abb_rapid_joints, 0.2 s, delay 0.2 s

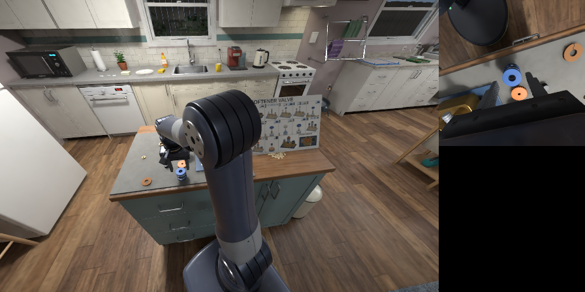R joints -6 22 91 0 67 29, 464 41 988, 0 0 -100, 39 92 0, 60. Torso joints 466. Base. Camera 12 110 1499, 63 -39 -67, -52 -85 0
MoveAbsJ [-5.7,21.9,91.1,-0.1,66.8,28.5], vmax, fine, tool0;
g_MoveTo 59.9;
Set_torso [466.4];
Set_base [0.0,0.0,0.0];

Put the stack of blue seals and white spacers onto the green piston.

MoveAbsJ [-5.6,26.3,94.8,-0.1,58.7,28.5], vmax, fine, tool0;
